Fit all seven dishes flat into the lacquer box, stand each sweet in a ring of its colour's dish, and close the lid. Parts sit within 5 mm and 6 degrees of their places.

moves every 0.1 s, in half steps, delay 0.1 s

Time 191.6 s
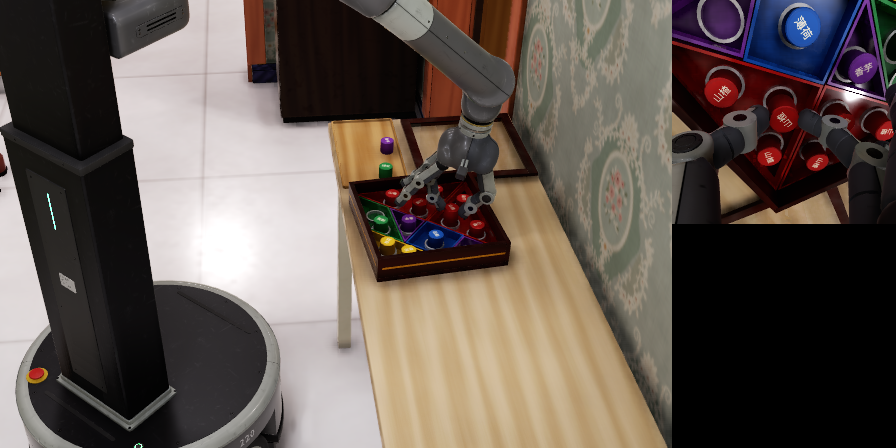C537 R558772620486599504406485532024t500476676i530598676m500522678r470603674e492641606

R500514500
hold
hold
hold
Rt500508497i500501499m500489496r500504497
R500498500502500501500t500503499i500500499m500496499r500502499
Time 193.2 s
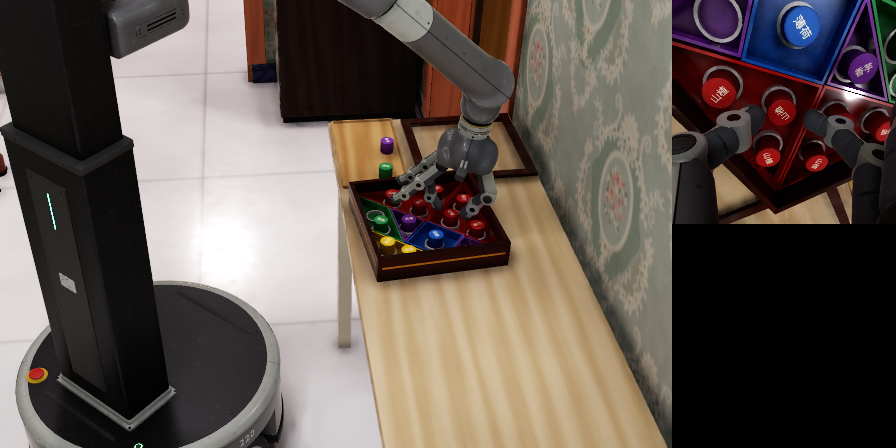C537 R557771620486599505406485531035t500470676i530609669m500528678r470612667e492641606

R457462565500492500500
R446484582500492500500i500505496r500505496e496452510
R441496590500490500500r500505496e503464518
R440498592499490502500r500505496e506470528
R440498595501490503500i500505496r500505496e508472536
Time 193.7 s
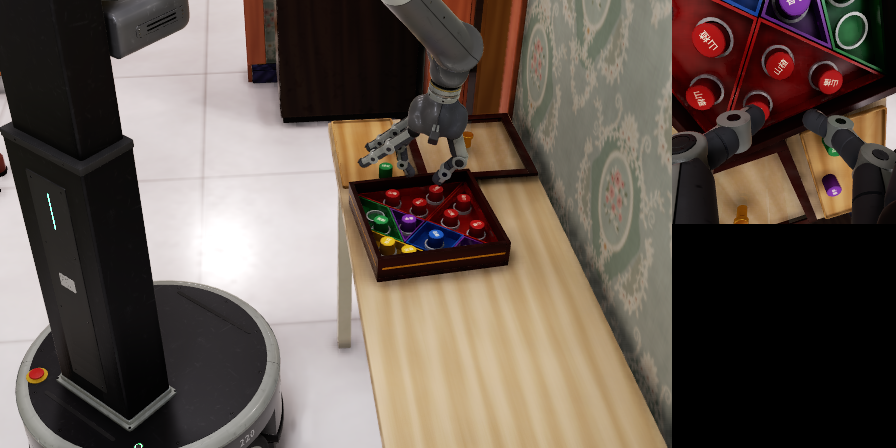C537 R544764641486599503404486524035t500470676i530620661m500528678r470619662e491626608

R440500592502490501500i500504496r500505495e510476540
R446504582500490500500e510484537
R453510570500492500500i500504497r500504496e511494535
R471516546502494501500i500503497
R486518522i500504496
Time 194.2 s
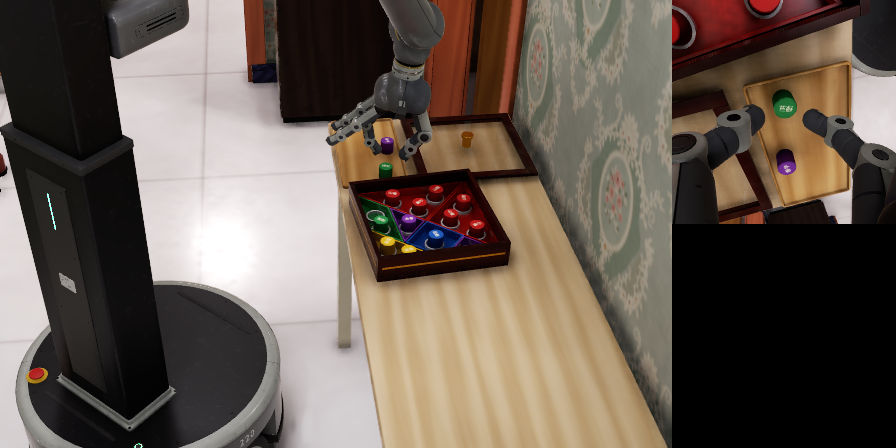C537 R529766663486599502402486515035t500470676i530623659m500528678r470620661e494620618

R495514508i500502499
hold
Rr500505496
hold
R500502500
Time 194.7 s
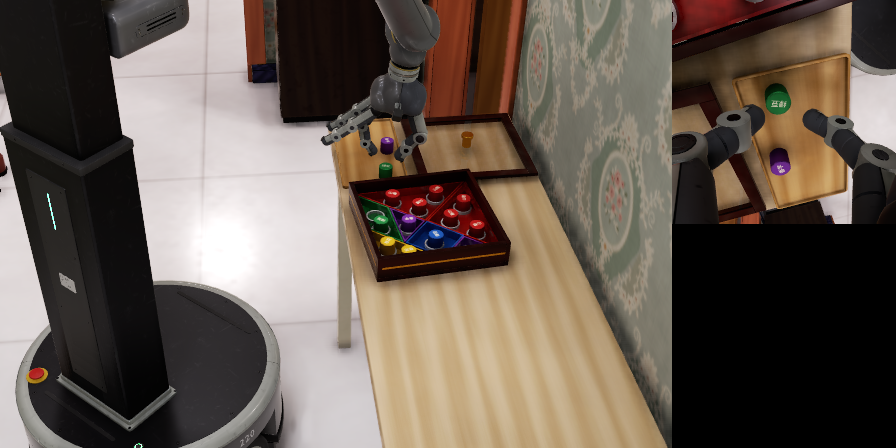C537 R528768665486599502402485515035t500470676i530624658m500528678r470623659e495622620

R500512500r500501499
R500524500
R500532500
R500532500
R501526498
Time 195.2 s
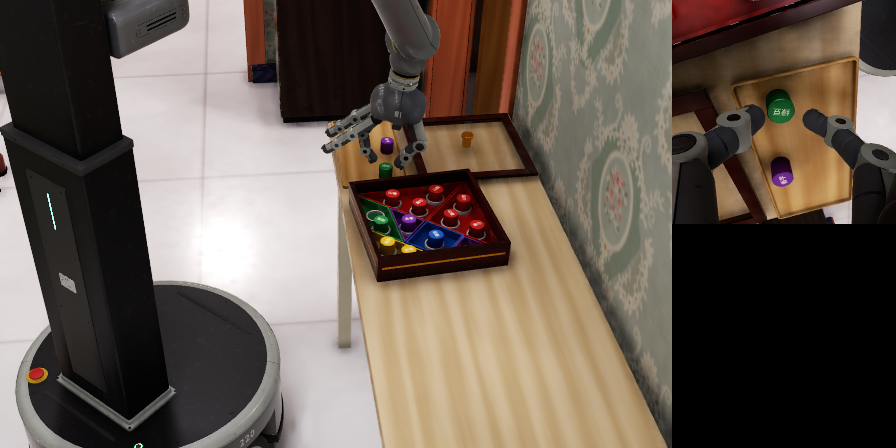C537 R528774665485599502402485515035t500470676i530624658m500528678r470625657e496626621

R501518498
hold
hold
hold
hold
Rt500505500m500495500
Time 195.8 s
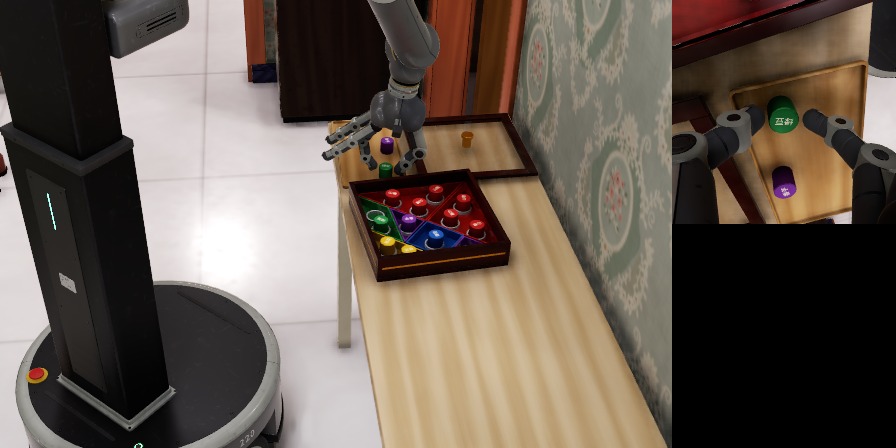C537 R528777665486599502402485515035t500470676i530624658m500528678r470625657e497629621

Rt500506500
Rm500495500
Rt500506500m500494500
Rt500502499m500496499
R499500502t500505498i500499501m500491497r500497503
Rt500509496i500495505m500486494r500493506
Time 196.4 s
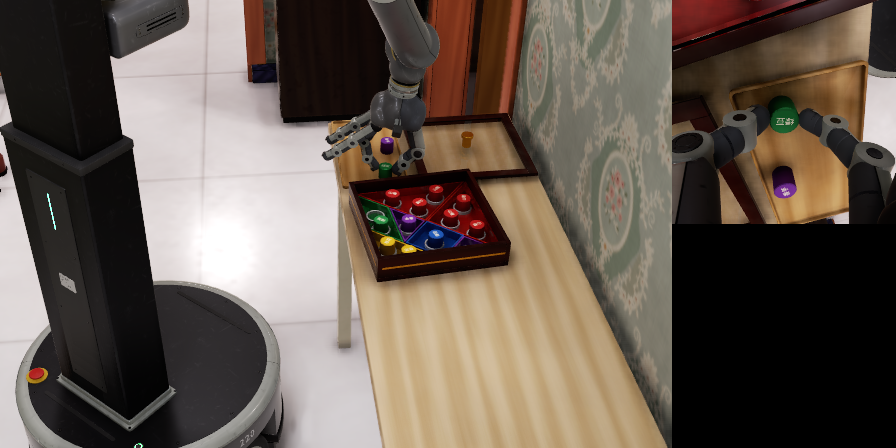C537 R528777665486599502402485515026t500475676i530624658m500524679r470625657e497629621

Rt500510496i500491508m500485494r500493506
Rt500511497i500491507m500485495r500492506
R500500500i500492506r500492506
Rt500510497i500492506r500492506
Ri500492505r500492505
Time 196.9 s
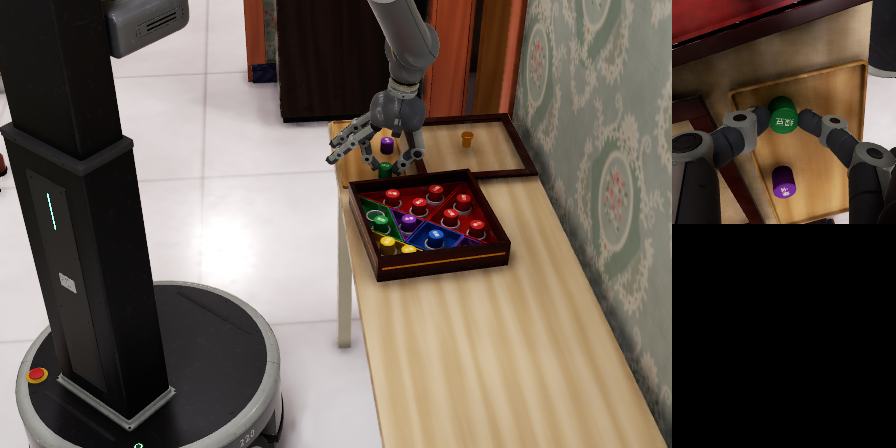C537 R528777665486599502402485515024t500476676i530613667m500522678r470614666e497629622

Rr500492505
R500498500i500497502r500492505
R500490500i500495503r500492505
R499478494500502500500
R495456478500510500500i500497501
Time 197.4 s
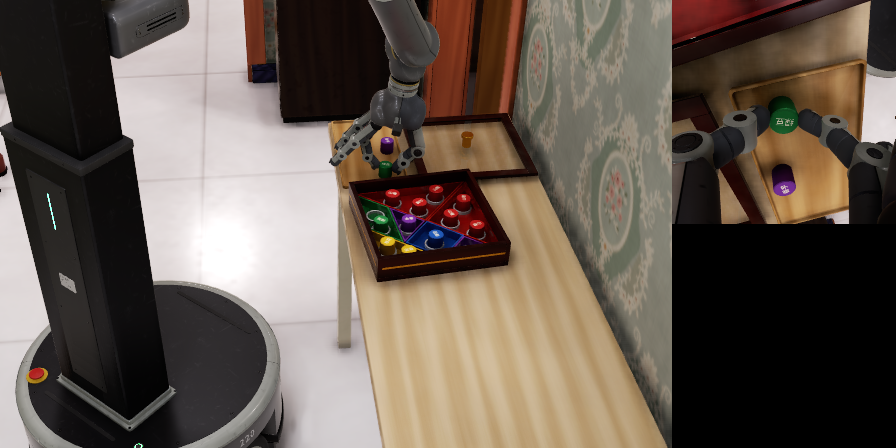C537 R528775665486599502402485515024t500476676i530604672m500522678r470602673e496629622

R492436457500518500500i500499501r500498501
R488434429500530500500i500498501
R483448407501542503500
R480472393501546503500i500501499r500499500e453468421
R480492393500546500500i500500499e455484425
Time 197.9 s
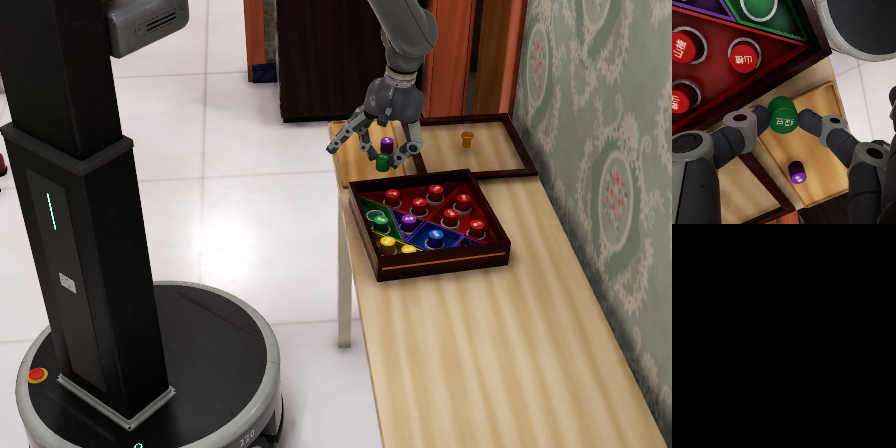C537 R525761647487599506410485541024t500476676i530600675m500522678r470599675e489614610

R483500404500542500500i500499500r500498500
R486502418500536500500i500497501r500497501
R489510446499524502500i500495502r500496501
R495516473499510502500
R499512490500504500500
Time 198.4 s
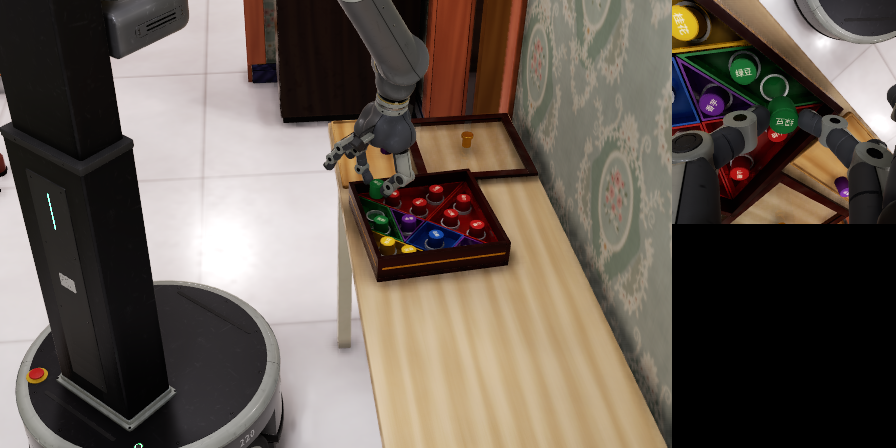C537 R521762626489599510428485567024t500476676i530597675m500522678r470595676e479612594

hold
hold
hold
hold
hold
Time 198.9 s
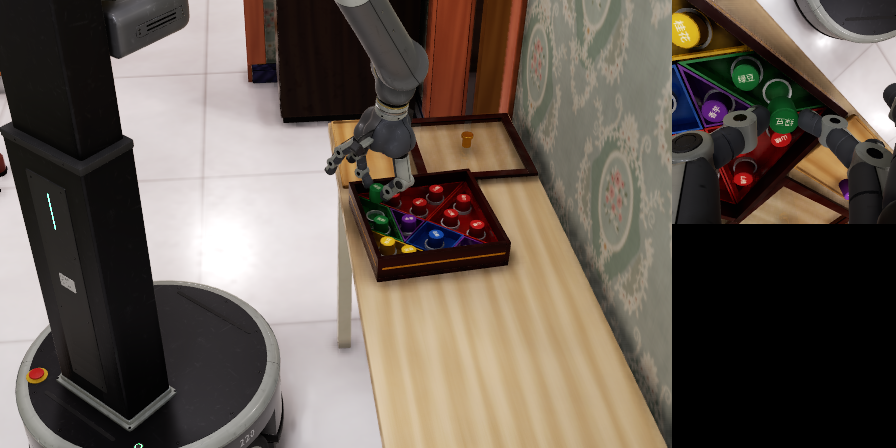C537 R521763625489599510428485568024t500476676i530596676m500522678r470594676e479613593

R500510500
R500522500
R499532502
R499534502
R500530500
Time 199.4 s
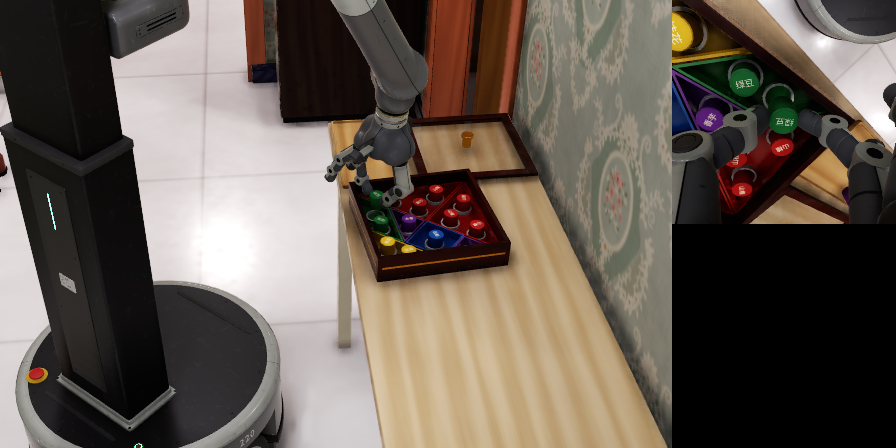C537 R521768625489599510428485568024t500476676i530596676m500522678r470594676e481616594

R500526500
R500520500
R500512500
R500504500
hold
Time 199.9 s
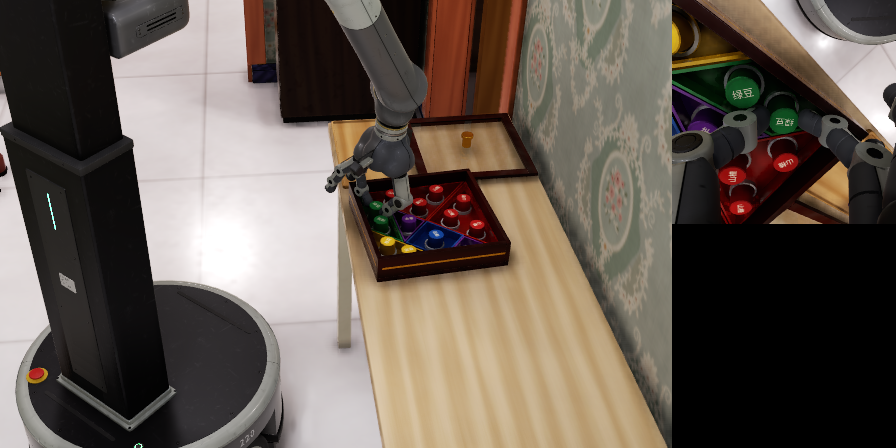C537 R521774625489599510428485568024t500476676i530596676m500522678r470594676e482621594

hold
Rt500505498m500492498
R500498500t500499500m500499500
Rt500498500m500501500
Rt500497500m500503500
Rt500497500m500504500
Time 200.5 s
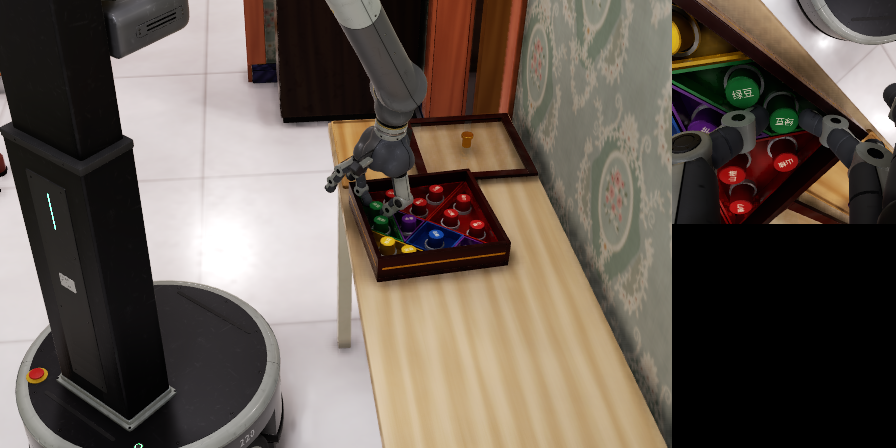C537 R521774625489599510428485568027t500474676i530596676m500524678r470594676e482621594

Rt500496500i500502499r500502499
Rt500496500i500504498m500504500r500504498
Rt500496500m500504500
Rm500504500
Rt500497500m500504500
Rm500504500
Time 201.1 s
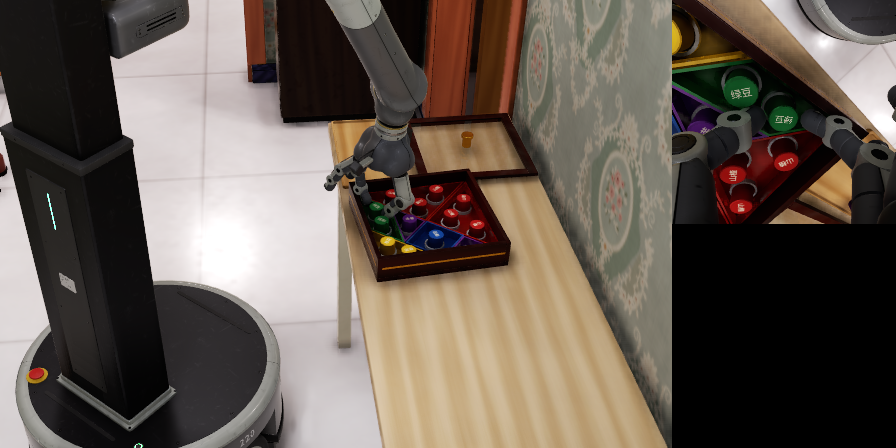C537 R521774625489599510428485568033t500470676i530599674m500526677r470597674e482621594

R499492502
R500482504500502500500m500504501
R503466521500512500500t500499500i500502499m500502501r500502499
R505454544500524500500t500501500i500513493m500499500r500512494
R509462572500540500500i500519488m500498500r500520488
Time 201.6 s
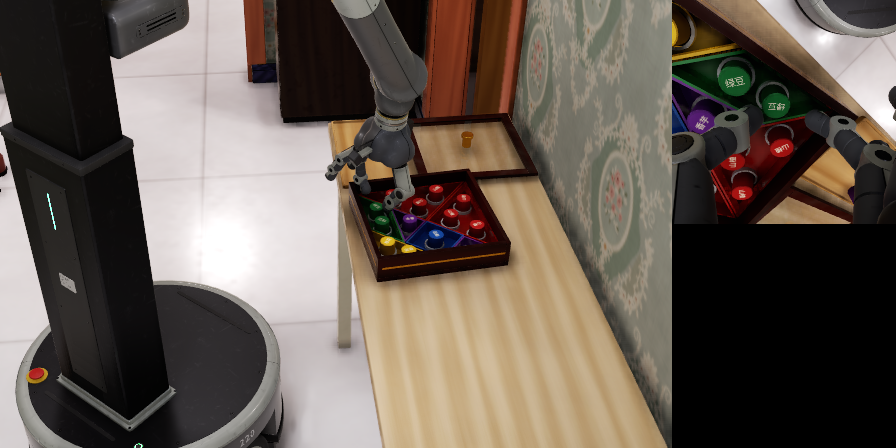C537 R522768628490599511433485573039t500468676i530600673m500530678r470598674e482618595

R509480594500554500500i500518488r500519488
R512494605500560500500i500513490r500513491
R515498607500562500500i500508494r500508494
R514500608500562500500i500505496r500506495
R513500607502562501500
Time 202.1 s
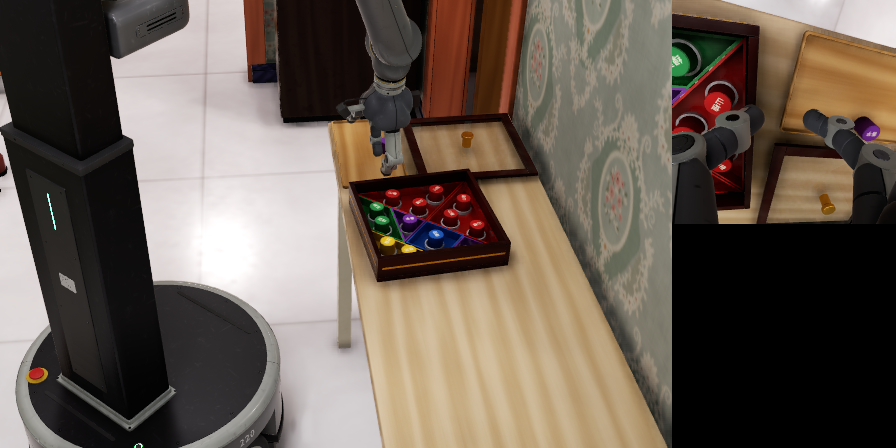C537 R526764655497599514480486597036t500469676i530623658m500528678r470621660e489609614

R513500607500562500500r500503498
R514498606500562500500i500501499
R511502602501556498500
R510508589501548498500
R508514559500534500500
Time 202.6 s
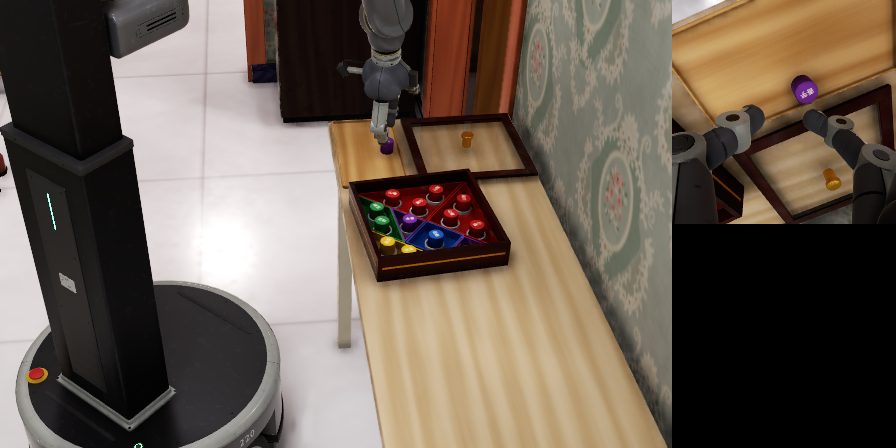C537 R529765684505599514536485592036t500469676i530623658m500528678r470625657e494606646

R504518531500518500500
R501514510
hold
R500500500500500500500
hold
R500502500
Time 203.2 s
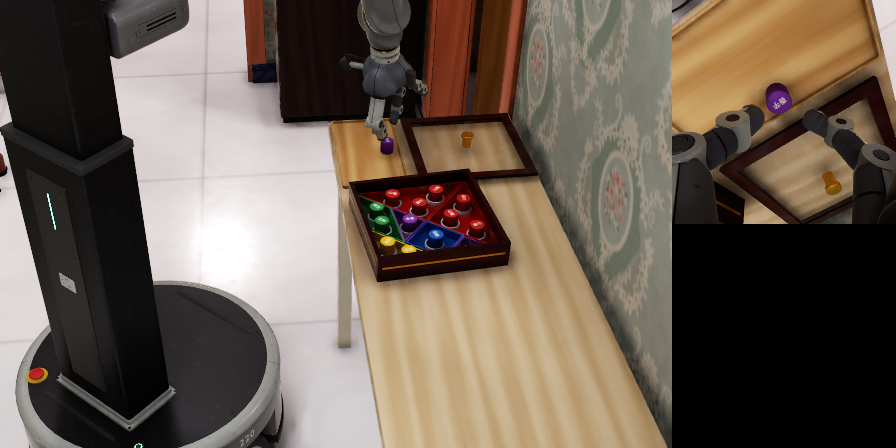C537 R530768690507599513547485587036t500469676i530623658m500528678r470624657e494609657

R498512499
R498524499
R500532500
R501532498
R501526498
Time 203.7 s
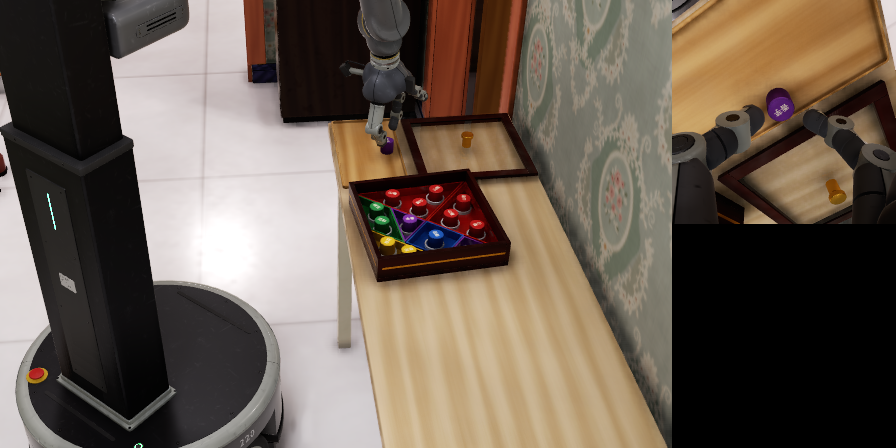C537 R530773690507599513547486587036t500469676i530623658m500528678r470624657e495613658

R500518500
R499510502
R500504500
R500500500
hold
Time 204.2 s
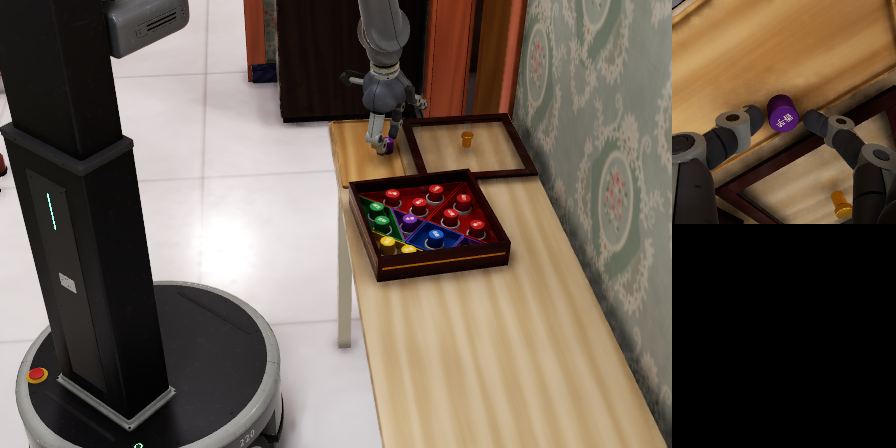C537 R530777690507599513547485587036t500469676i530623658m500528678r470624657e497617659

hold
hold
Rt500504500m500495500
hold
Rt500504500
Rt500504500m500495500
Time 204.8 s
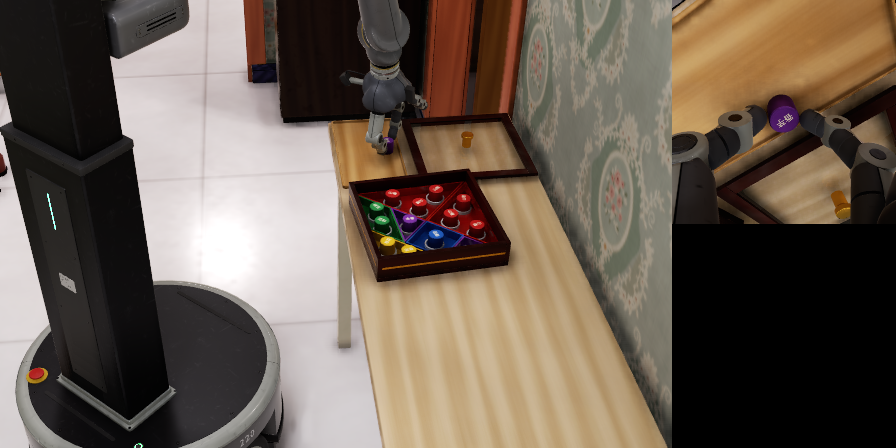C537 R530777690507599513547485587029t500472676i530623658m500524678r470624657e497617659

Rt500504500m500495500
Rt500501500m500498499
Rt500504498i500499500m500493497r500498502
Rt500508497i500495504m500487495r500494505
Rt500509497i500492507m500486495r500491508
Rt500509497i500493506r500491507
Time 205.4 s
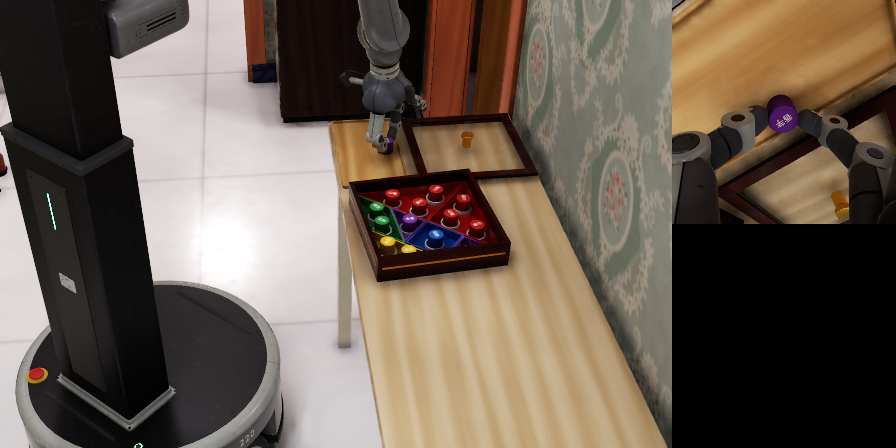C537 R530777690507599513547485587025t500474675i530617663m500522677r470621660e497617659

Ri500494504r500492506
Ri500495504r500492506
Ri500497502r500492505
R500496500r500493505
R500486500
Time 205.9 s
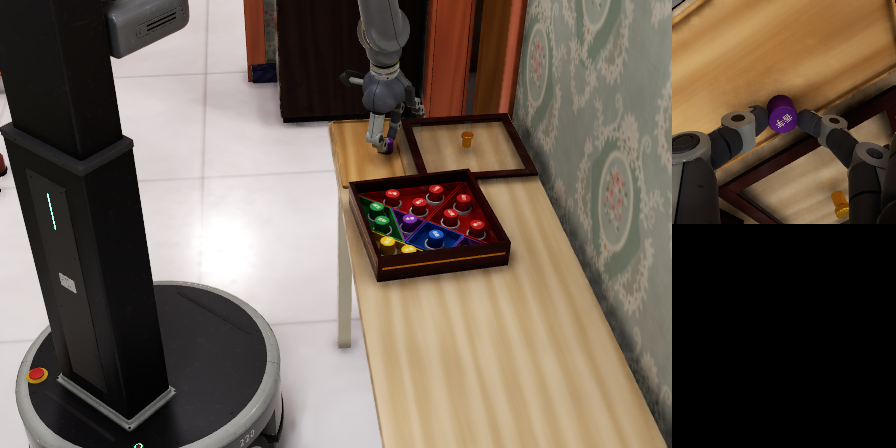C537 R530777690507599513547485587024t500474675i530608670m500522677r470608670e497617659

R505466489500502500500i500499501r500496502
R511440467500506500500i500498501r500501499
R521430437500510500500
R531442410500514500500i500500499r500498501
R537464396500518500500
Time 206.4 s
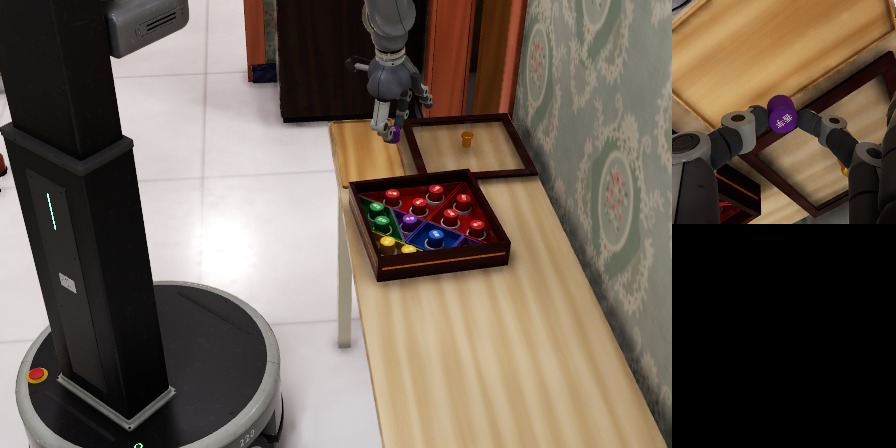C537 R534764680508599512552485584024t500474675i530603674m500522677r470607671e494607652

R539486390502518501500
R540496388502520501500r500497502
R539500385500520500500
R540500388500518500500
R540500388500518500500t500509497r500500499e489522424
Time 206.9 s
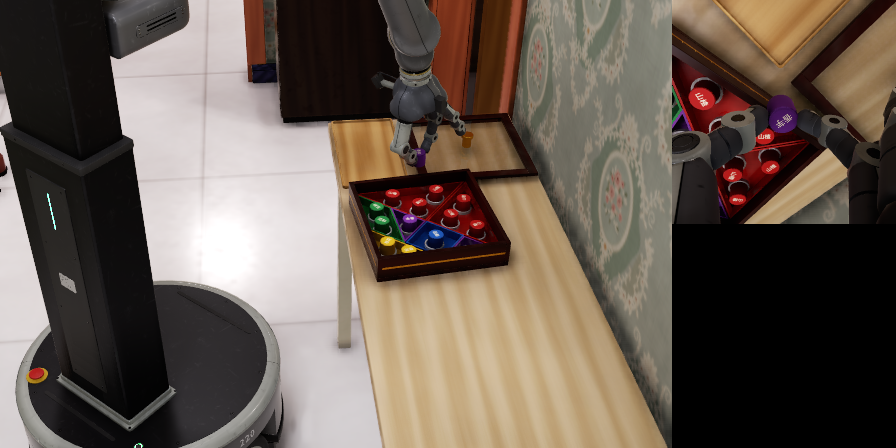C537 R545761649510599511567485573024t500474675i530602674m500522677r470602674e492606628

R538500387498520499500e487524430
R541500386498520499500e487526438
R540500388500520500500r500496502
R540500388500520500500i500506496r500494503
R538500391498518499500
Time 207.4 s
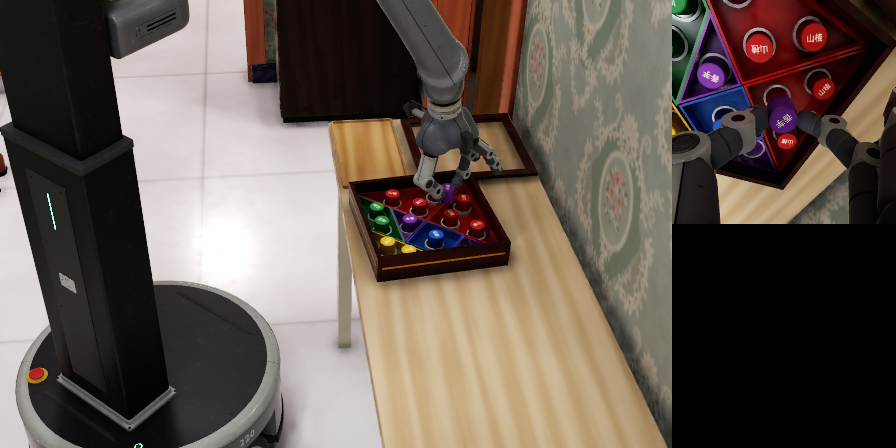C537 R556761618511599509579485559024t500475675i530602674m500522677r470600674e488613609

R534500401498516499500
R529502421500514500500
R519512451501510498500
R509514478
R503508495
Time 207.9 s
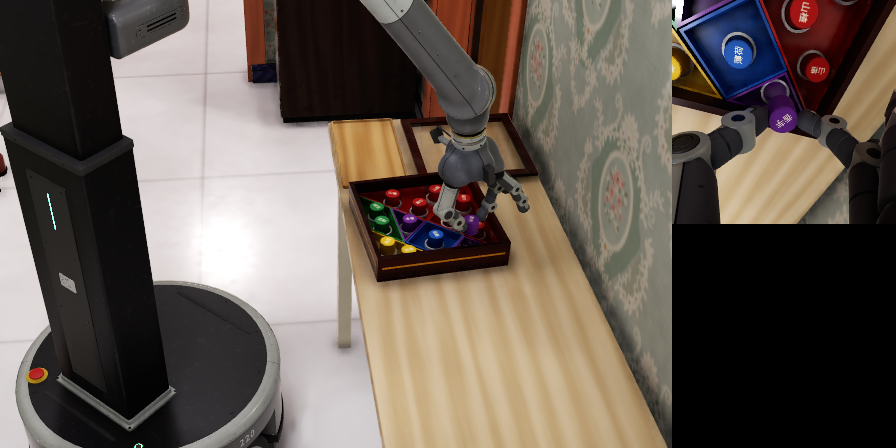C537 R563763597513599508586485549024t500475675i530603673m500522677r470596676e486623600

R500500500498500499500
R498500499
hold
R500504500500502500500
R501514503500504500500
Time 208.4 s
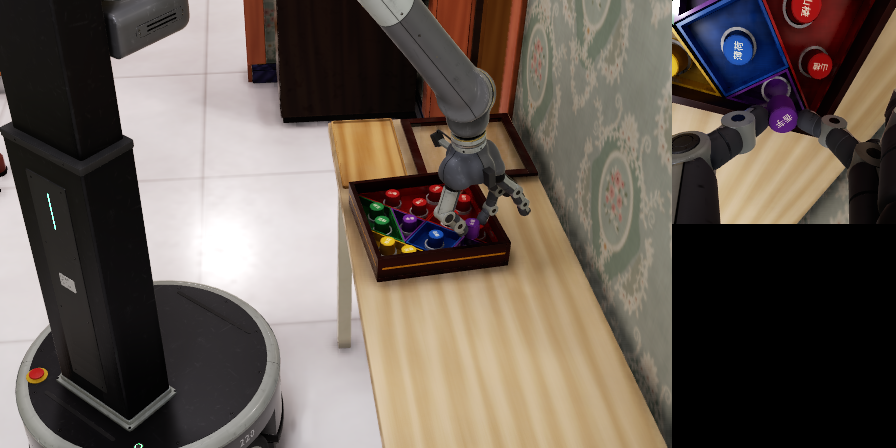C537 R564763596513599508586485548024t500475675i530603673m500522677r470596676e486624599

R501524503500506500500
R499532502500506500500
R500532500498504499500
R500530500
R500524500500502500500
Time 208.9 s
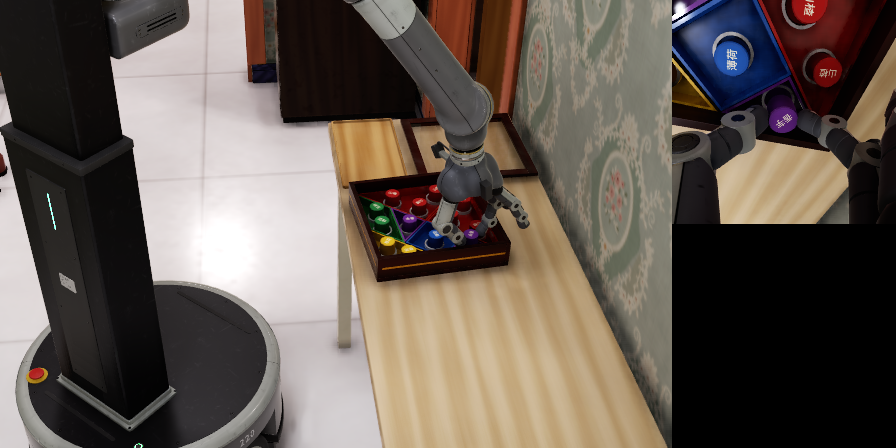C537 R564771596513599507588485545024t500475675i530603673m500522677r470596676e488629601

R498518499
R500510500
hold
R499502497
hold
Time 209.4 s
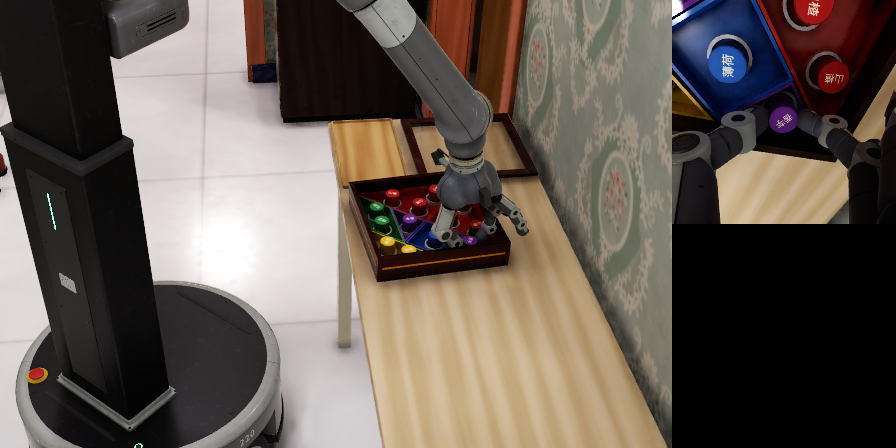C537 R564774596513599507589485544024t500475675i530603673m500522677r470596676e489632601

hold
Rt500505499i500503498m500492498
R499498497t500501500i500501500m500499500
Rt500499500m500501500
Rt500497500m500502500
Rm500502500
Rt500497500m500501499
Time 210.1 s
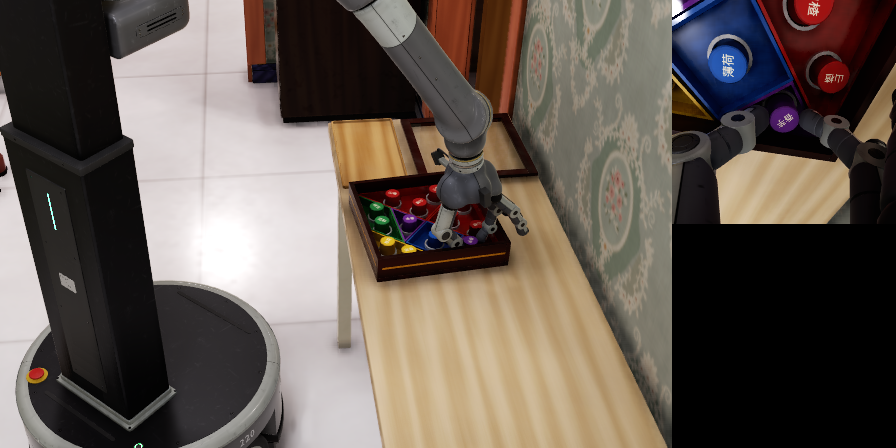C537 R564774596513599507589485544027t500474675i530603673m500524678r470596676e489632601

Rt500496500i500501499m500502499r500504498
hold
Rt500496500i500501500m500501500
Rt500496500i500499501
R499498497t500495501
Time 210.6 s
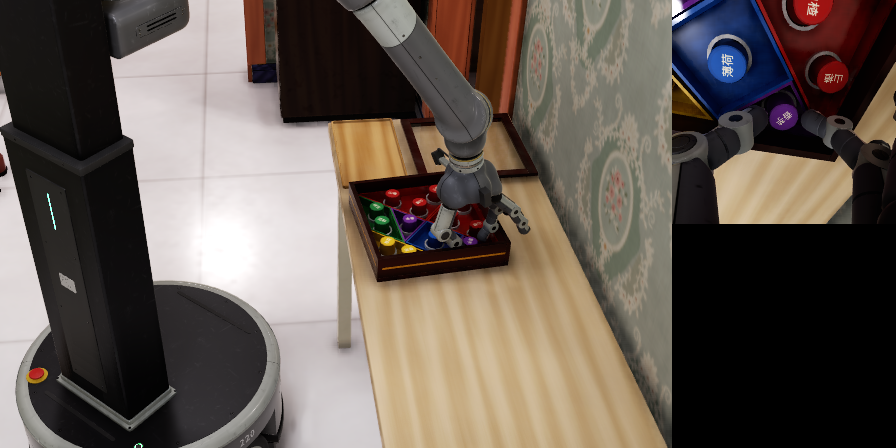C537 R564774597513599507589485544031t500473675i530604672m500526677r470599675e489632601

Ri500501500
Ri500502499
Rt500496501
hold
R498498496t500494501m500502500
R498488499
R500476504t500494501
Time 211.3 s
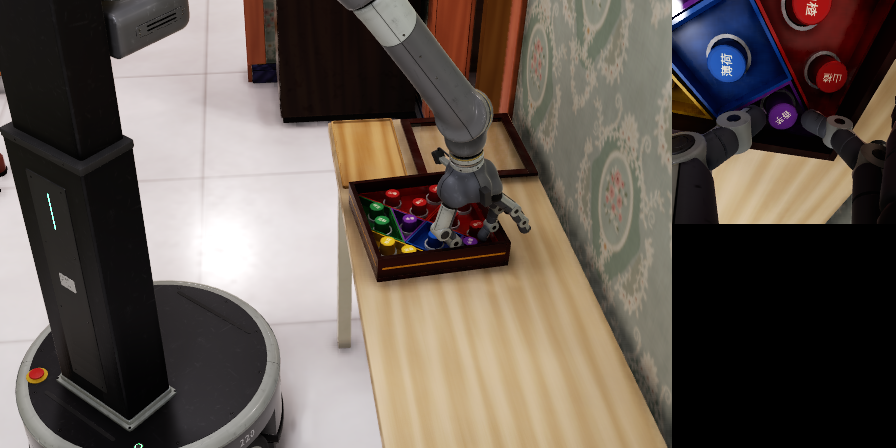C537 R564773597513599507589485544033t500471675i530605672m500527677r470599674e489632601

R504462531499502502500t500498500
R506454561499506502500t500502500i500508494r500511494
R510466589498508503500i500509494m500501501r500516490
R511488606500510504500i500514489r500516490
R513498615500512504500i500511492r500515489
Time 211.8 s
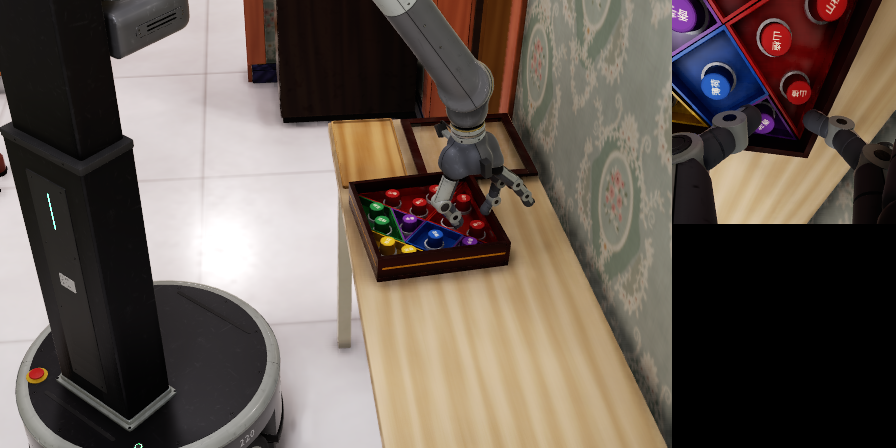C537 R565764608513599505591486540038t500467676i530610669m500528677r470608670e491622609

R513500615497512505500i500510492r500511492
R513500617498512503500i500507494r500507494
R513500617500512504500r500504497
R513500615500512504500r500502498
R513500615498512503500
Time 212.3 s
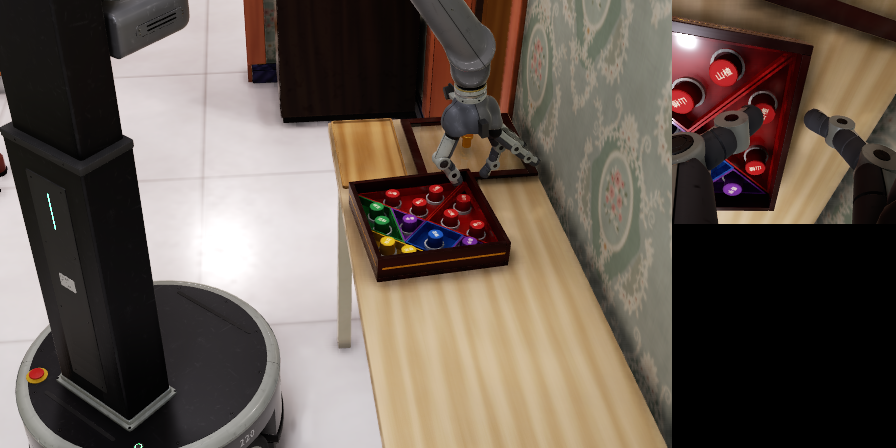C537 R569764640509600503595491529038t500468676i530624658m500529678r470622660e497621633

R512500616498512503500e507518578
R512498616500512504500
R513498615501510503500
R513500615501510503500
R512500605500510504500
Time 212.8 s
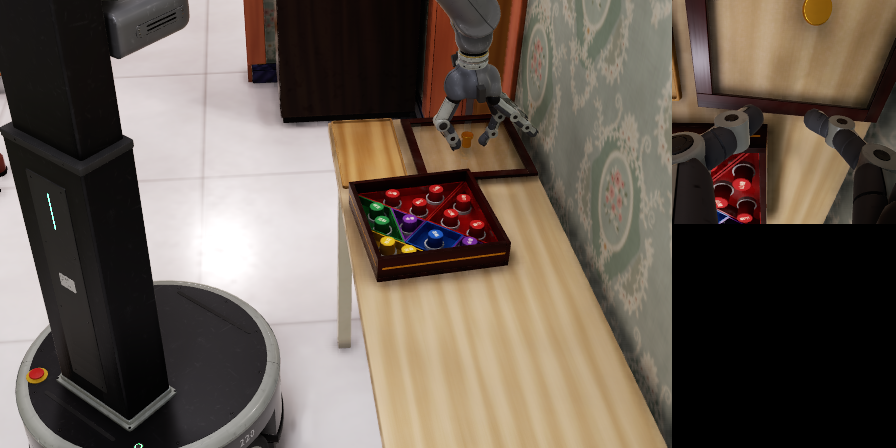C537 R572764672505600501598495518038t500468676i530625657m500529678r470625657e499627655

R511502587499510502500
R506504558500506500500
R501504532
R502504508
R502500501
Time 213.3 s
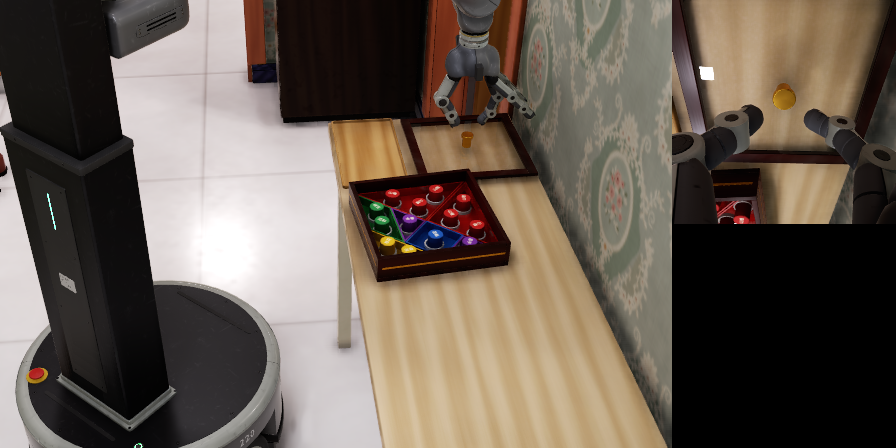C537 R574765693503600500599497511038t500468676i530625657m500529678r470625657e498635669

R500500500
R500500500500502500500
hold
hold
R500512500
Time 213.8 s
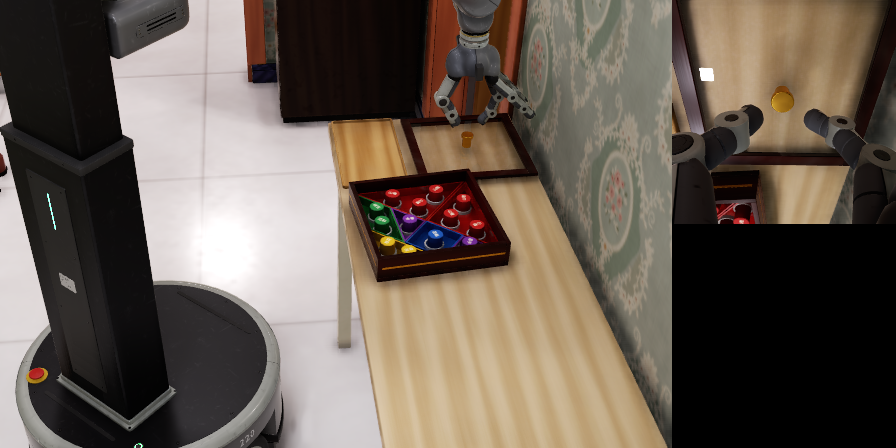C537 R575765693503600500599497510038t500468676i530625657m500529678r470625657e498635669

R499526497
R499536497
R501536498
R500534500
R500530500
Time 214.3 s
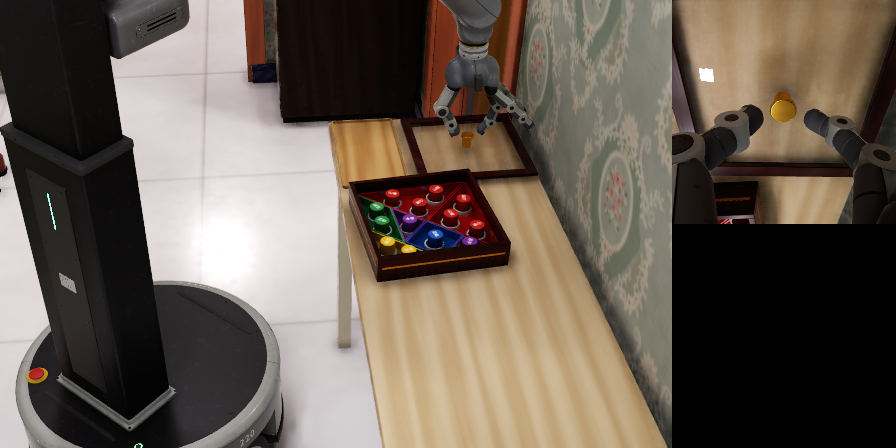C537 R575772693503600500599497510038t500468676i530625657m500529678r470625657e498642669

R500524500
R500514500
R500506500
hold
hold
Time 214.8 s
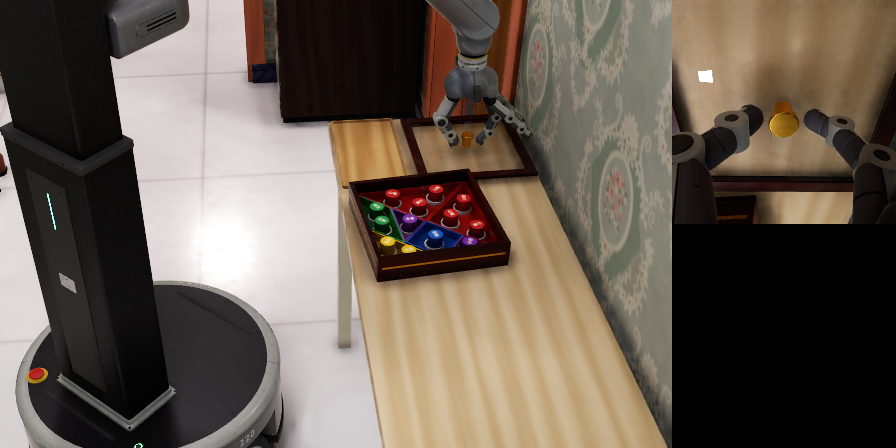C537 R575778693503600500599497510038t500468676i530625657m500529678r470625657e498648670

hold
R499498502t500504500m500495500
hold
Rt500504500m500495500
Rt500504500m500494500
Rt500504500m500495500
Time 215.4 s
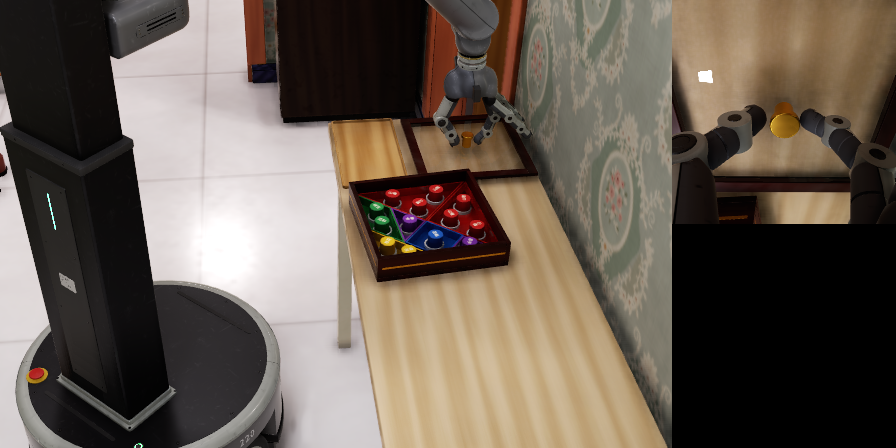C537 R574778693503600500599497510030t500472676i530625657m500525678r470625657e498647670

Rt500504500m500495500
Rt500504501m500494500
Rt500504501m500494500
Rt500505500m500499499
Rt500504498i500499501m500493497r500499501
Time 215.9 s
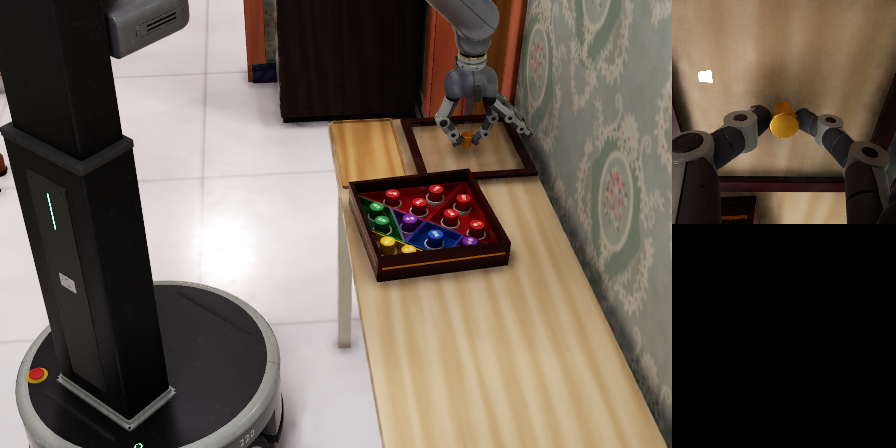C537 R575778693503600500599497510020t500476676i530625657m500519679r470625657e498647670

Rt500511495i500495505m500481491r500494505
Rt500518492i500493506m500469486r500493506
Rt500519491i500493506m500468484r500493506
R500498500t500519492i500491507m500469485r500492506
Ri500493505r500492506
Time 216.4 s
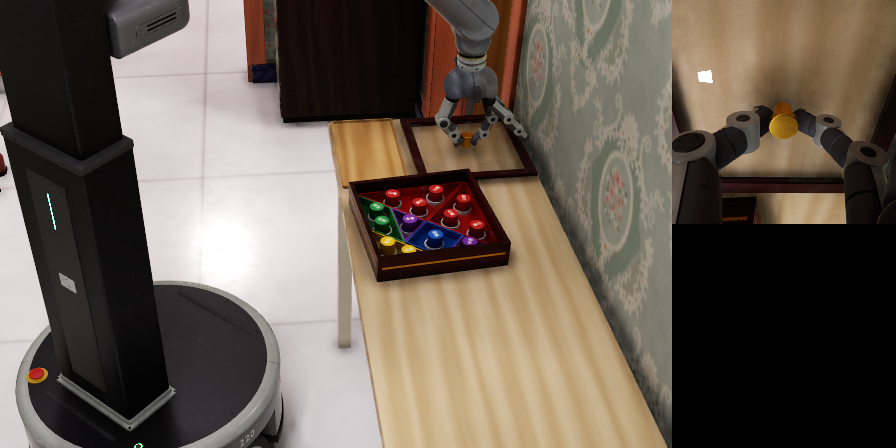C537 R574778693503600500599497510014t500479675i530616665m500516677r470618663e498647670

Ri500494504r500492506
Rr500492505
Rr500492505
Ri500503498r500493504
R500496500r500493504
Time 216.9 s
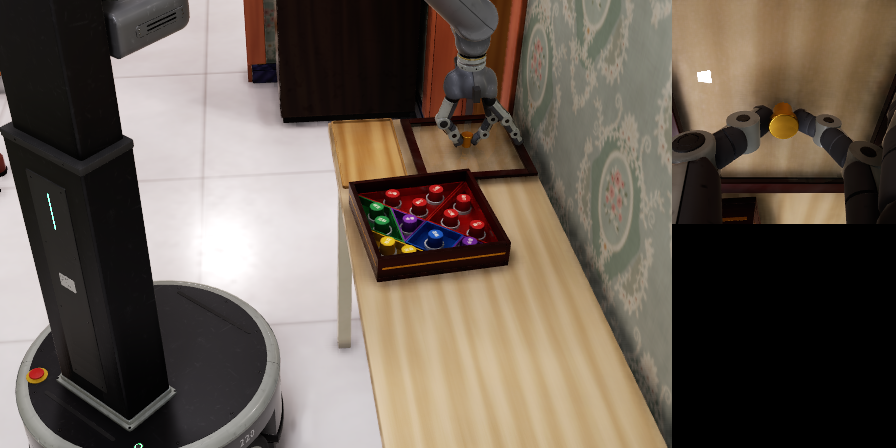C537 R575778693504600500599496510014t500479675i530604673m500516677r470606671e498647670

hold
Ri500503498r500495503
hold
hold
R500486500
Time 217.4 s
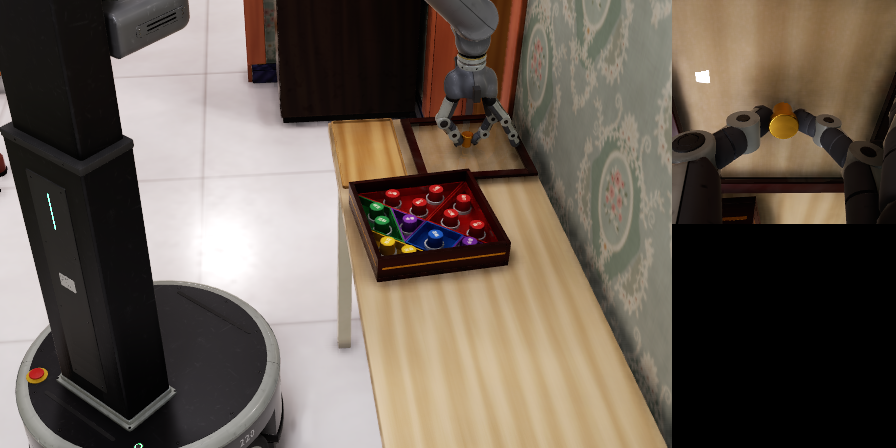C537 R575778693504600500599496510014t500479675i530605672m500516677r470599675e498647670

R500472500
R500444500
R497422501
R499416502
R495434497
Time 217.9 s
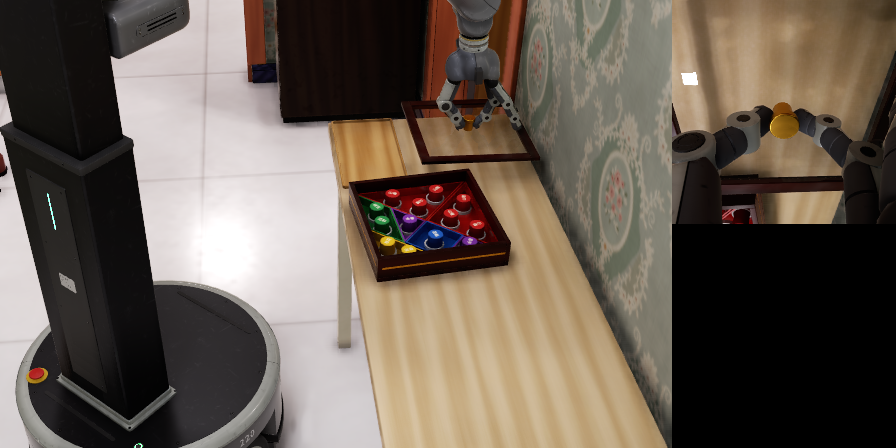C537 R575765693504600500599496510014t500479675i530605672m500517678r470598675e498637669

R486464489
R473486476
R449494454
R430494432
R423496416
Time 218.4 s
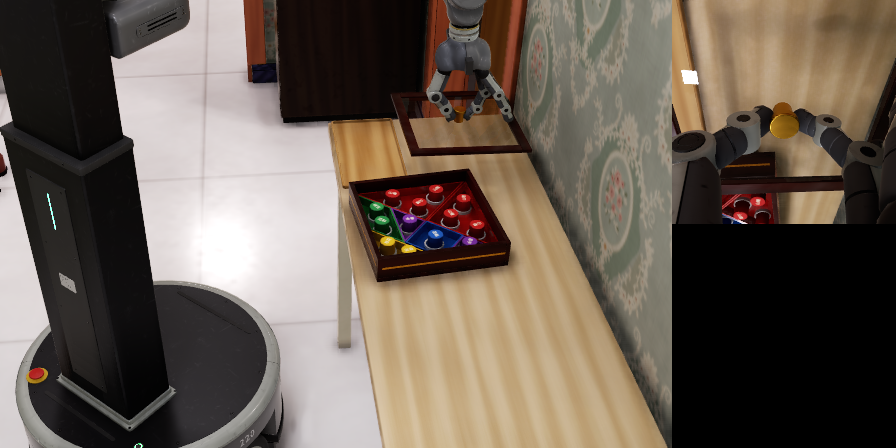C537 R566759685504600500599496511014t500479675i530605672m500517678r470598675e497622666

R428496412e492446441
R437496408501500503500e493458436
R447496405501498503500e492466438
R457496400e492474434
R466496396500496500500
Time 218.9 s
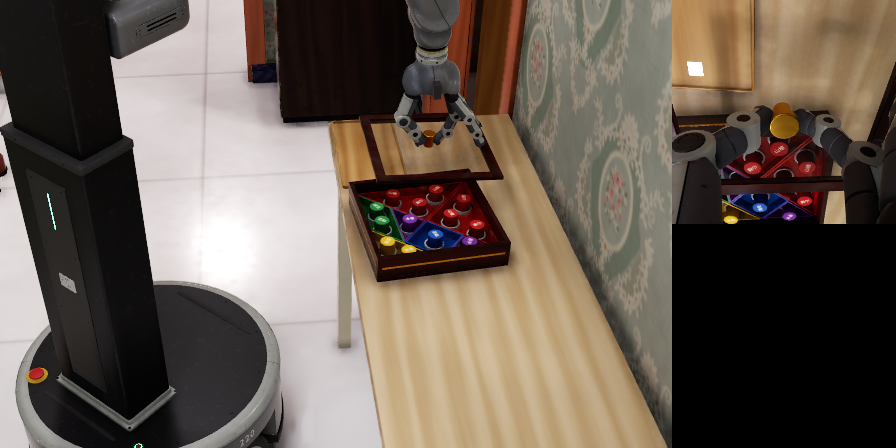C537 R548758660503600501599497511014t500479675i530605672m500517678r470598675e494607650

R477498391503494499500
R485498389503494499500
R494496385503494499500
R502496392504494498500
R507498410
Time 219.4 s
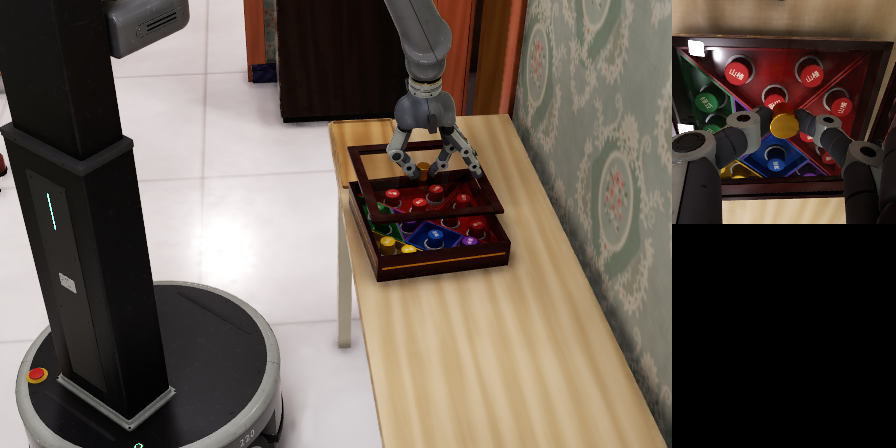C537 R544758629505600503598495517014t500479675i530605672m500517678r470598675e491604627

R506498438501498498500
R505498470
R501502491
hold
R500498500
